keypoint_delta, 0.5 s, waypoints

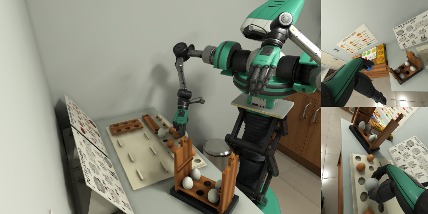R 95 730 1124, -1 100 0, -27 0 -96, 35, tips 15 22 124, 24 73 125, 6 72 125, -10 41 56, -22 41 51. L 317 317 775, 0 100 0, 67 0 75, 96, tips 15 12 123, 21 -106 124, 4 -106 125, -13 -107 122, -28 -104 102. Base. Camera 829, -2 44 90, 100 4 0

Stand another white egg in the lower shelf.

R546478387491500490503500517t501515496i499491498m500492497r499501499l500500499 L499500499 B500500500
